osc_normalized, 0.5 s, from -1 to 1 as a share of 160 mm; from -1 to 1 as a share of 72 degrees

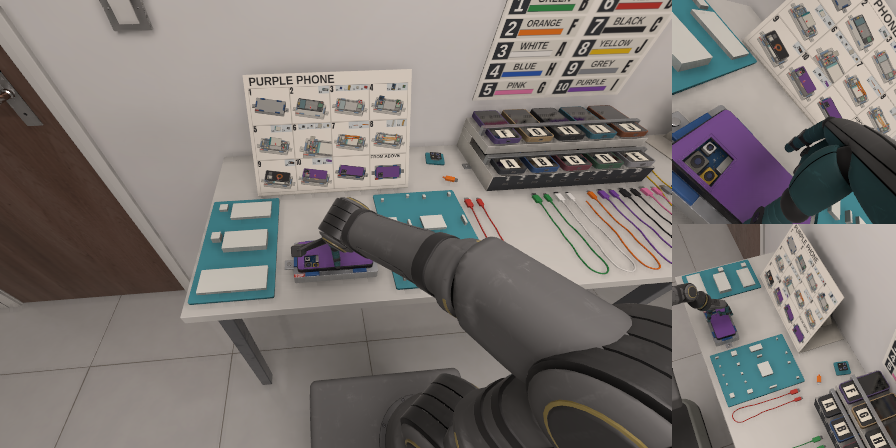R 403 120 60, 2 -3 -100, 100 0 2, 54, tips 13 -6 104, 13 85 105, 5 36 62. Base. Head -5 48. Camera 18 152 556, 67 -6 -74, -9 -100 0

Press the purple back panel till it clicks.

[-0.001, 0.016, -0.028, 0.020, 0.010, 0.000, 0.55, 0.007, 0.157, -0.010, 0.007, -0.168, -0.010, 0.000, 0.000, -0.013, 0.000, 0.000, 0.000, 0.000, 0.000]
